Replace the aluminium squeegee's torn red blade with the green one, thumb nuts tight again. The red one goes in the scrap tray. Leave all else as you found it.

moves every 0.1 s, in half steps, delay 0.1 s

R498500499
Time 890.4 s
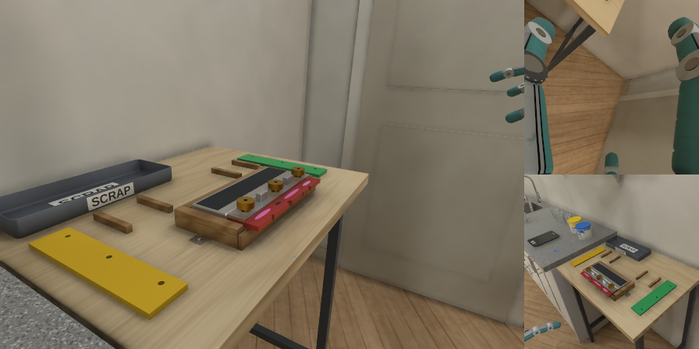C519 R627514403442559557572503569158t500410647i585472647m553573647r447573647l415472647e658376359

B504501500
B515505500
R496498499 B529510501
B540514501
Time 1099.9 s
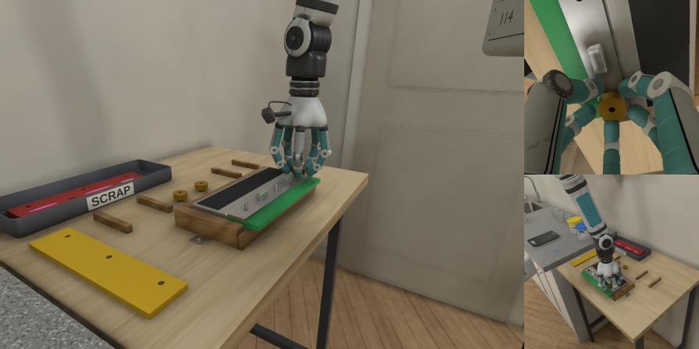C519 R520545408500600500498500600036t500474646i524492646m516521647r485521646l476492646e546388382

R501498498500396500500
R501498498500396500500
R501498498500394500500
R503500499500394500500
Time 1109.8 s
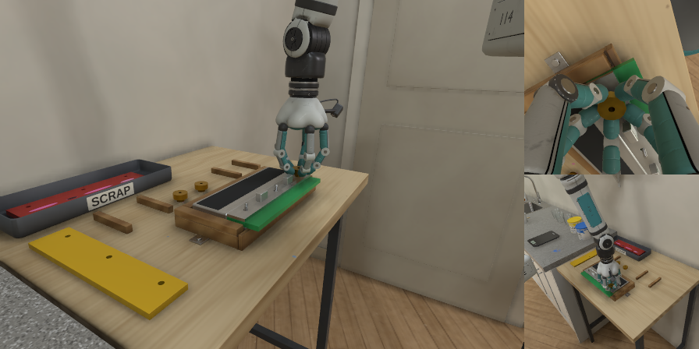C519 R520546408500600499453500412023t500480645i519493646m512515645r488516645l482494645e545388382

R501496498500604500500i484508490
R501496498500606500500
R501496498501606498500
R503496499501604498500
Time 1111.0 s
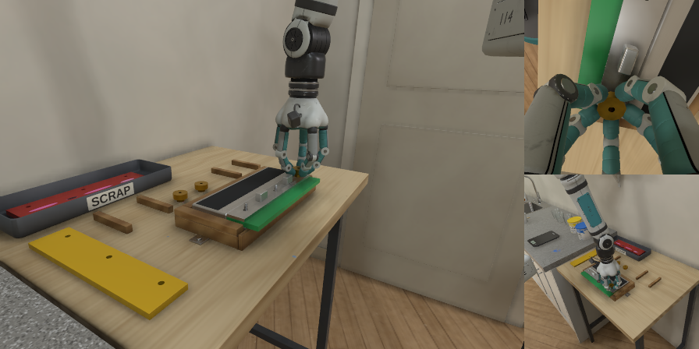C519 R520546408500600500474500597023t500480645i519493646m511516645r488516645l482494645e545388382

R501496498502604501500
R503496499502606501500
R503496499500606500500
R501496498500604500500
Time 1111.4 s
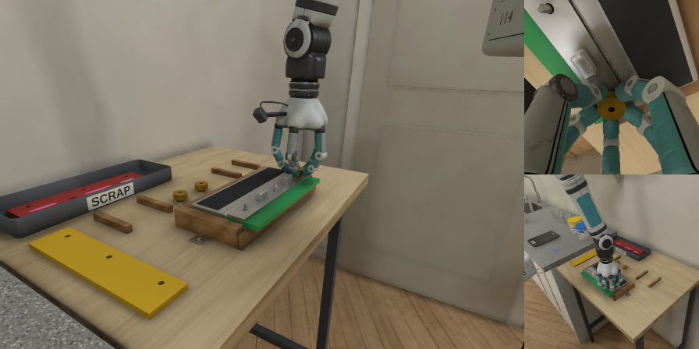C519 R520546408500600500551500586023t500480645i519493646m511516645r488516645l482494645e545388382

R501496498500604500500
R501496498500604500500
R503496499500606500500
R503496499500606500500t500508496i487507493m494490494r509490493l512501494
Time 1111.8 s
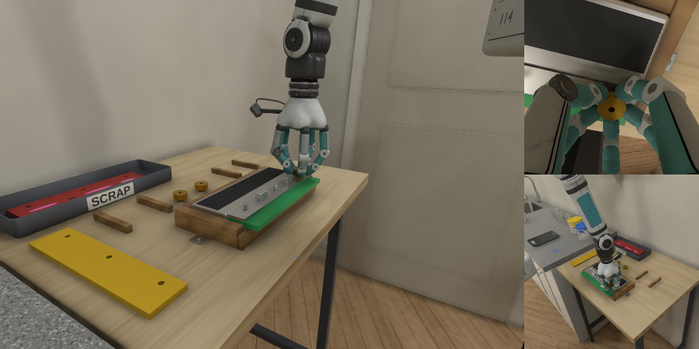C519 R520546408500600500597500524023t500480645i519493646m511516645r488516645l482494645e545388382

R501496498500604500500t500503498i494503497m497496497r504496497l505501497
R501496498500604500500t500499500i501500500m500501500r499500500l499500500
R503496499500574500500
R503496499500530500500t500499500m500501500r499500500
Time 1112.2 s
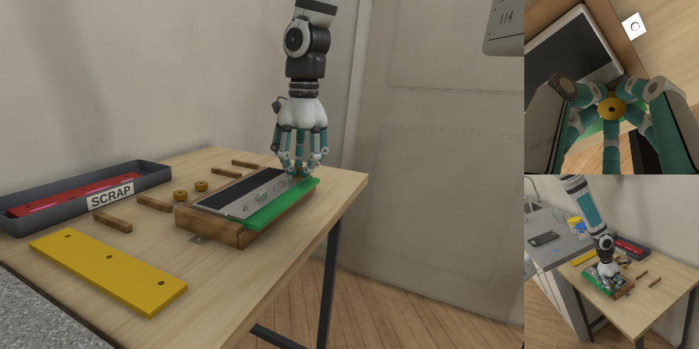C519 R520546408500600500587500450026t500479645i520493646m512517645r487517646l480494645e545388382

R501498498i501500500r500501500l500499500
Rt500498500i502500500m501502500r499502500l499499500
hold
R503498499500468500500t500499500
R503498499500426500500t500499500i502499500m501502500r499502500l498499500
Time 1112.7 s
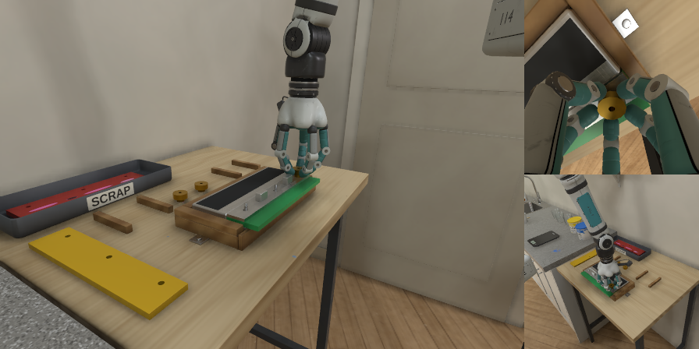C519 R520546408500600500583500445029t500477645i522492646m513518645r486518646l479493646e545388382

R501498498500402500500t500498501m502502501l497499501
R501498498500396500500i502499500m502502501r499502501
R503498499500396500500t500498501l498499501
R503498499500396500500i501500500
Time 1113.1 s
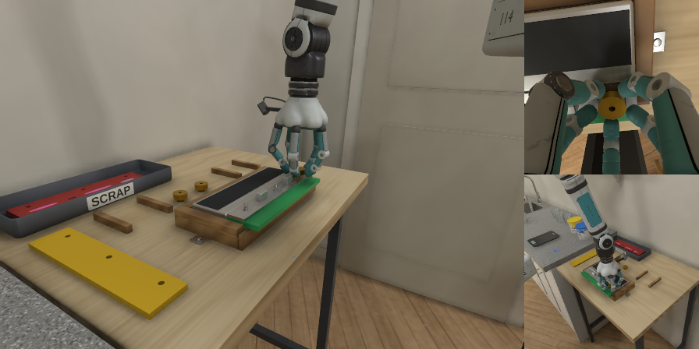C519 R520546408500600500598500517034t500475646i524492646m515520646r485520646l476493646e545388382

R503500499500394500500t500499500r500501500
R501500498499394502500t500499500
R501498498499396502500
R503498499500396500500
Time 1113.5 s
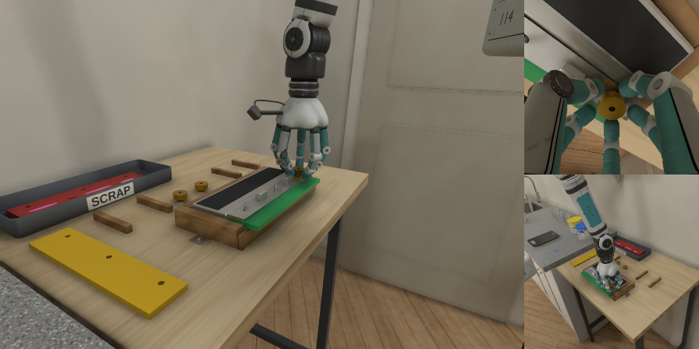C519 R520546408500600500564500577036t500474646i525492646m515521646r485521647l476492647e545388382

R502498501500396500500
R500498500500396500500
R501498498500394500500
R501498498500394500500
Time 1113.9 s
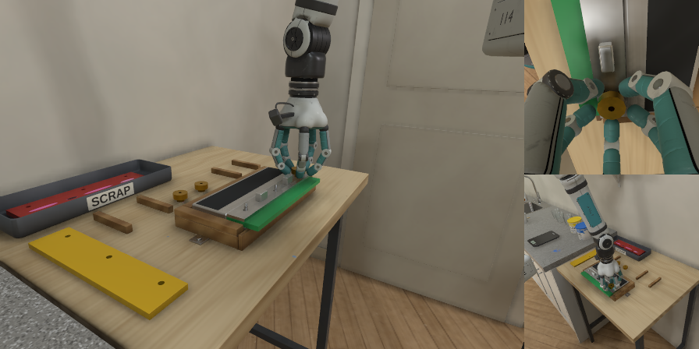C519 R520546408500600500481500598036t500474646i525492646m515521646r485521647l476492647e545388382

R503498499500396500500
R503498499500396500500
R503500499500396500500
R501500498500396500500
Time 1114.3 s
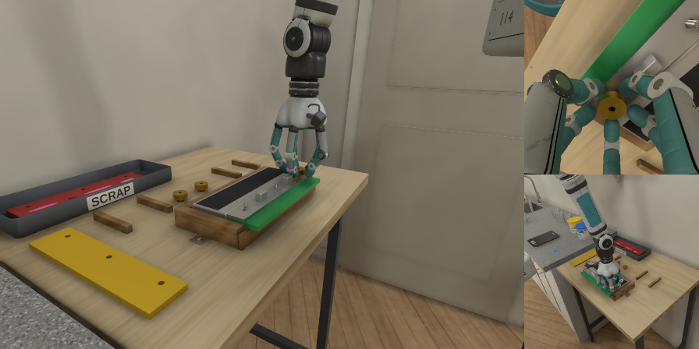C519 R520546408500600500416500555036t500474646i525492646m515521646r485521647l476492647e545388382

R501498498500394500500
R501498498500394500500
R503498499500396500500
R503498499500396500500
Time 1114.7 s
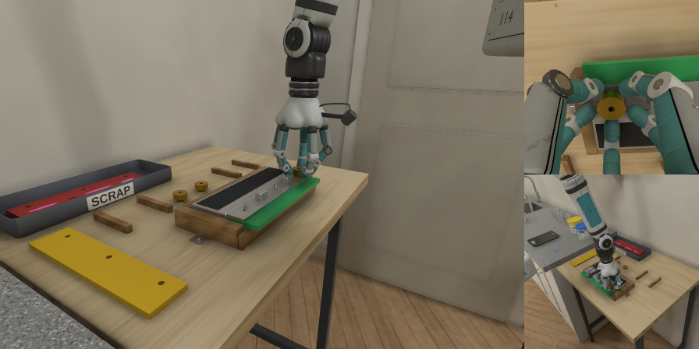C519 R520546408500600500402500478036t500474646i525492646m515521646r485521647l476492647e545388382

R501498498500396500500
R501498498500396500500
R500498500500394500500
R502498501500394500500
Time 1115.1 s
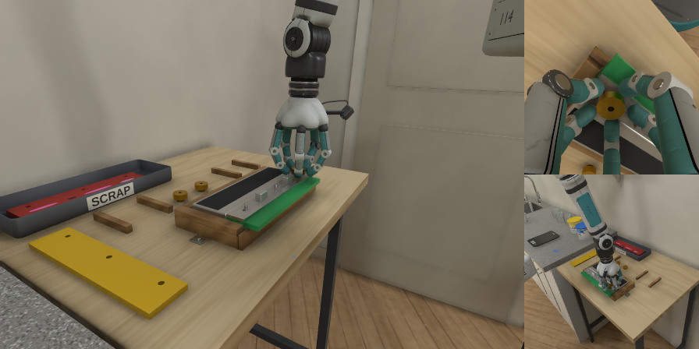C519 R520546408500600500447500415036t500474646i525492646m515521646r485521647l476492647e545388382

R503500499500396500500
R503500499500396500500t500503500i498501500m499498500r502497500l503501500
R501498498500396500500t500505500i496501500m498497500r503496500l505502500
R501498498500412500500m497497500
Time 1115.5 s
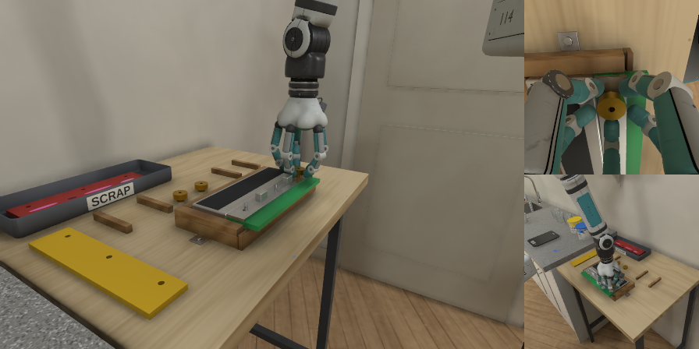C519 R520546408500600500524500403034t500475646i524492646m515520646r486520647l477492647e545388382

R503498499500452500500t500504500i496501500m497496500r503496500l504501500
R503498499500502500500t500503499i496501498m498497498r503496498l505501498
R503498499500556500500t500510495i486505493m492488493r509487492l515505492
R503498499500594500500t500517490i478508486m486481485r514480484l524508484
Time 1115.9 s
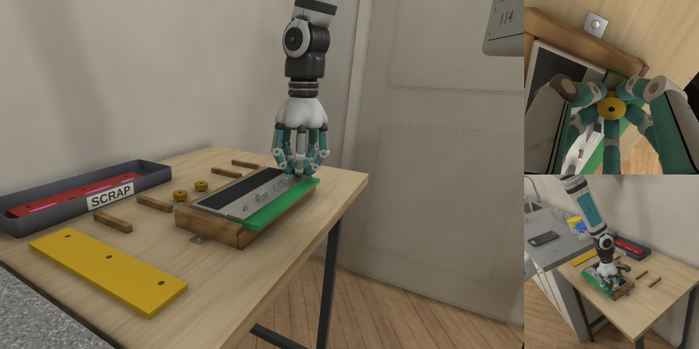C519 R520546408501600500543500410026t500479647i520493646m512517646r488517647l481494647e545388382

R503498499500606500500i480507488m487483487r513481486l522507486
R501496498500606500500t500517490i479508486m486481486r513479485l524507484
R501496498500606500500t500518489i477509485m486480485r513477483l525507483
R501496498502606501500i477509484m485480484l526507482
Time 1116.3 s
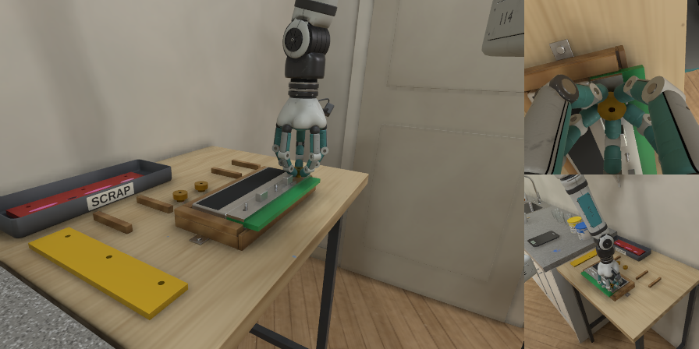C519 R520546408500600500466500406023t500480646i518493645m511516645r490516645l482495646e545389382

R501496498502608501500
R500496500500606500500
R500496500500604500500r513477483
R503496499500602500500
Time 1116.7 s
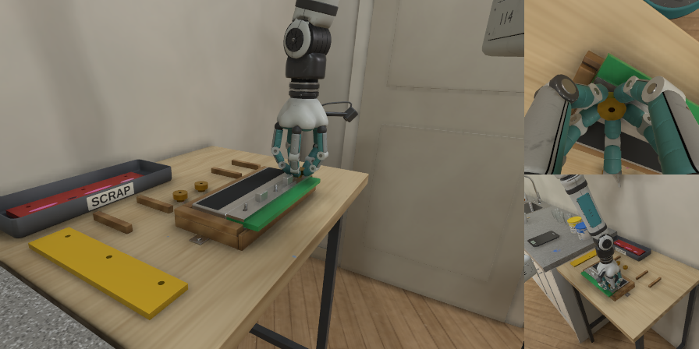C519 R520546408500600500409500459023t500480645i518493645m511516645r490516645l482495645e545389382

R503496499500602500500
R501496498500602500500
R501496498500602500500
R501496498500602500500i478510484r512476482
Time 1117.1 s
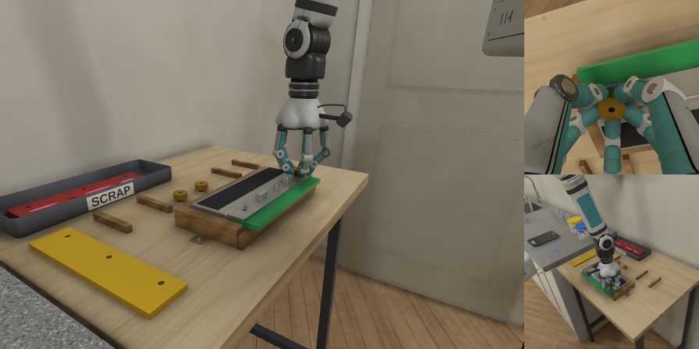C519 R520546408500600500406500534023t500480645i518493645m511516645r490516645l482495645e545389382

R503496499500600500500
R503496499500600500500
R501496498500602500500
R501496498500602500500t500517491i480509487m487482487r511478485l524506485
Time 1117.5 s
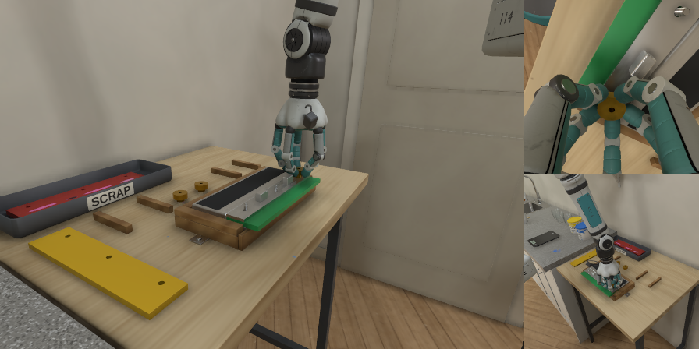C519 R520546408500600500456500590023t500480645i518494645m511516645r489516645l482494645e545389382

R501496498502602501500t500513493i486507491m491487491r507482489l519504489
R503496499502602501500
R503496499500602500500m490487491
R500496500500602500500t500515491i483509489m488486489r507479487l521504487
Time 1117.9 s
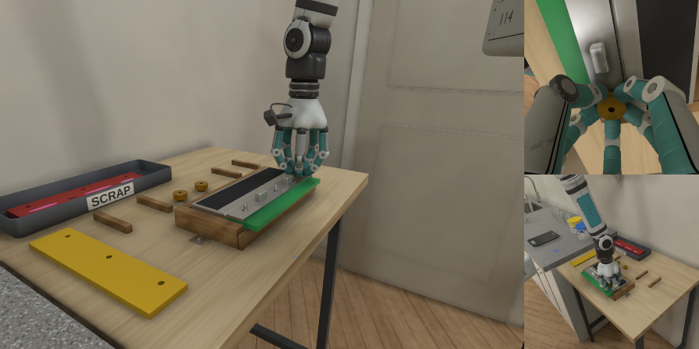C519 R520546408500600500531500595023t500480646i518492645m512515645r490517645l482495646e545389382

R500496500500602500500t500517490i480511487m485484487r508476485l524504485
R501496498500602500500t500519489i478513484m483482485r509474482l527504482
R501496498500580500500i479515484m482483485r509473482l528502482
R501496498502540501500t500518489i480517484m481485485r508472482l528499482
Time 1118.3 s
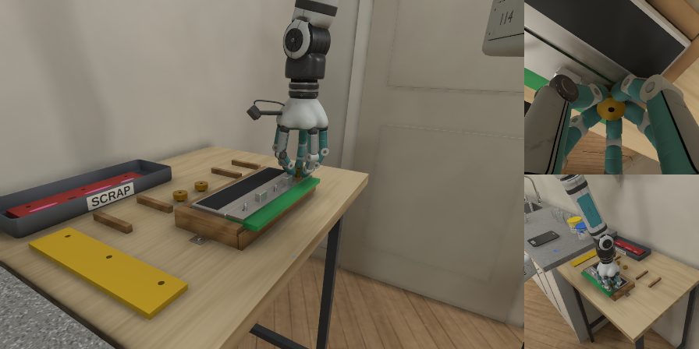C519 R520546408500600500583500555022t500481645i516490644m514513644r491517645l481498645e545389382

Ri481519484m478486485r509475483l528495483
Ri481520484m477487484l528493483
R502496501500502500500
R502496501500500500500t500509496i488509493m490491494r506487493l515499493
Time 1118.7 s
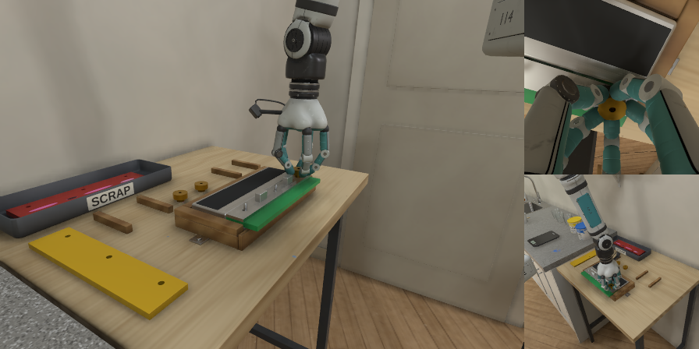C519 R520546408500600500591500541022t500481645i516489644m515512645r489515645l482499645e545389382

R502496501500494500500t500501500i499500500m500499500r501500500l500501500
R502496501500492500500t500499500i501500500m501500500r500501500
Rl500500499
Rt500500499i500500499m500500499r500500499l500500499
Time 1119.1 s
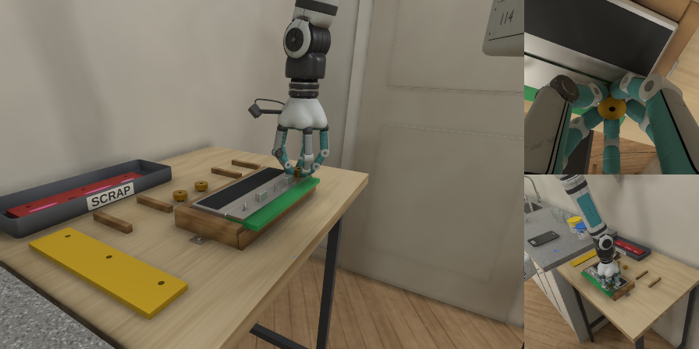C519 R520546408500600500589500545025t500480646i517488645m517513646r488516646l480500646e545388382

Rt500500499i501500499m500501499r500500499l500499499
Rt500496500i505500500m502504500r497504500l496498500
Rt500492501i509501501m502508501r496506501l492494501
Ri508502502m501508502r496506501l493493501
Ri505503501m499506501
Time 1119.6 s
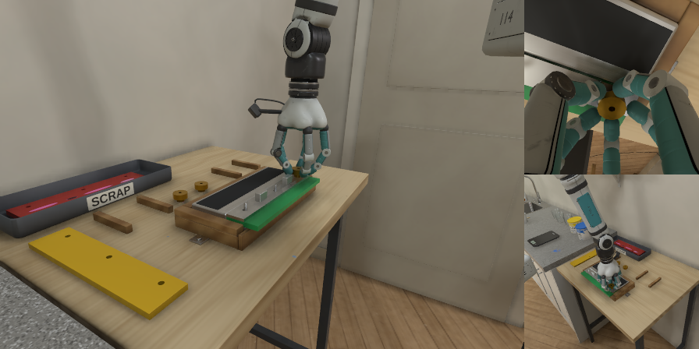C519 R520546408500600500589500545036t500473646i524488645m518518645r485521646l475496646e545388382

Ri502502501
R501490498l500499500
R501474498500498500500m500501500
R494462498503478502500l500499500
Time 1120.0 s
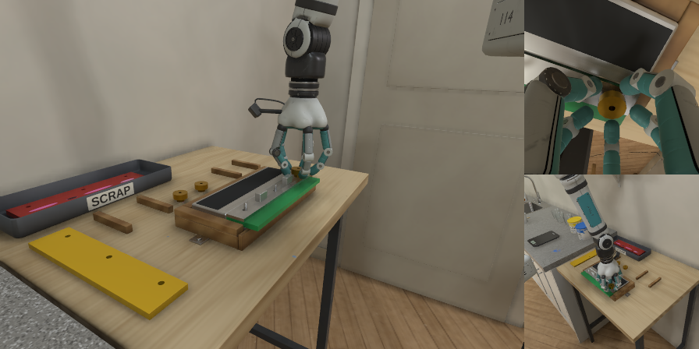C519 R520545408500600500589500545041t500471646i527490646m517523646r483523646l472492646e546387381

R482460498506446506500
R462468499509420508500
R438480502513406509500
R422490501517400507500
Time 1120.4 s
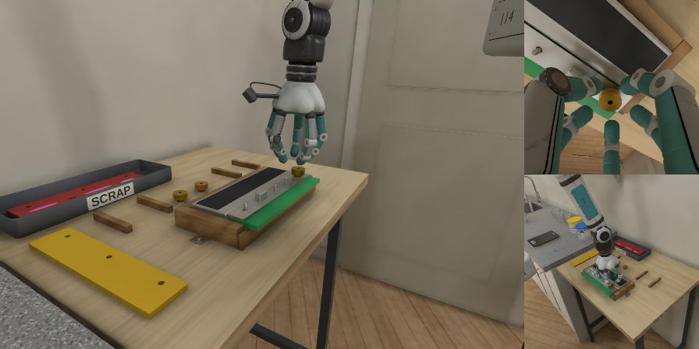C519 R513537408494600505561500580042t500471646i527490647m517523646r483523646l472491646e547383376

R420496502520398506500
R421500503519398501500
R424506502516400494500
R424512502511402491500
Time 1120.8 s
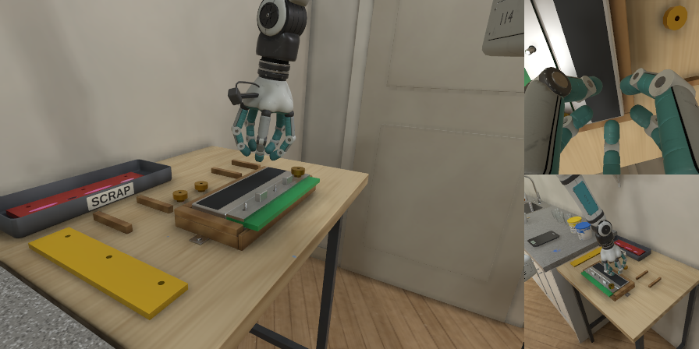C519 R497537409487599511497489599042t500471646i527490647m517523646r483523646l472491646e542385373

R426518503506402484500
R427522505501402481500
R426526503496400481500
R431530502494406484500
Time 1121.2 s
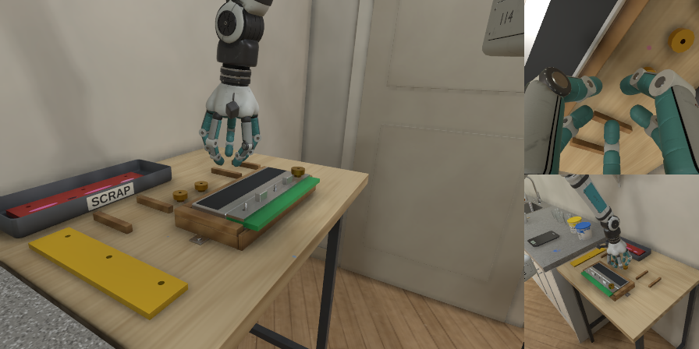C519 R478542410493600505423491563042t500471646i527490647m517523646r483523646l472491646e530398374

R444536501495420489500
R463536502497444493500
R483530501498472496500
R496520499
